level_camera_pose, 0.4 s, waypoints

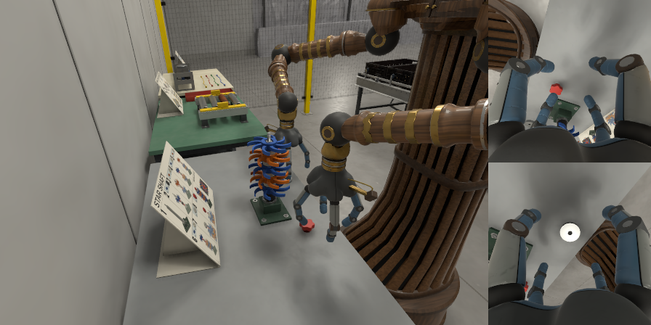R 153 584 1039, 0 100 0, 100 0 -2, 158, tips 0 -84 187, 92 0 183, 0 93 184, -93 0 184. L 209 527 596, 0 100 0, -11 0 -99, 95, tips 0 62 179, 52 0 179, 0 -52 179, -62 0 179. Base. Camera 669, -3 48 88, 100 6 0
R538646510500600500600500498158t500500500i500500500m500500500r500500500 L552632399500600500489500401095t500500500i500500500m500500500r500500500 B500500500

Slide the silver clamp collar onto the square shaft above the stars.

R538646510500600500600500498114t500518500i471500502m500471502r529500502 L552632399500600500489500401096
